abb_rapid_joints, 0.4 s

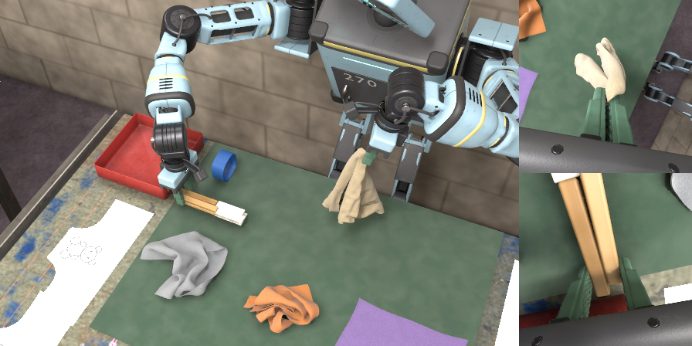R joints 135 47 -122 83 106 -72 -60, 574 -348 882, -1 3 -100, 100 -1 -1, 31. L joints 130 30 -68 95 107 -102 -8, 486 93 1137, 3 -25 -97, -98 -18 1, 3. Torso joints 391. Base. Camera 1405 322 2158, -58 -31 -75, -44 90 -3
T_ROB_R: MoveAbsJ [134.7,47.0,-122.2,82.7,106.3,-71.6,-59.7], vmax, fine, tool0;
T_ROB_R: g_MoveTo 31.3;
T_ROB_L: MoveAbsJ [130.1,29.7,-68.4,94.8,107.3,-101.8,-8.3], vmax, fine, tool0;
T_ROB_L: g_MoveTo 3.4;
Set_torso [391.2];
Set_base [0.0,0.0,0.0];

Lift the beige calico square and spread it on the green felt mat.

T_ROB_R: MoveAbsJ [134.7,47.1,-122.1,82.7,106.3,-71.6,-59.7], vmax, fine, tool0;
T_ROB_R: g_MoveTo 0.1;
T_ROB_L: g_MoveTo 5.3;
Set_base [-0.1,-0.1,0.0];
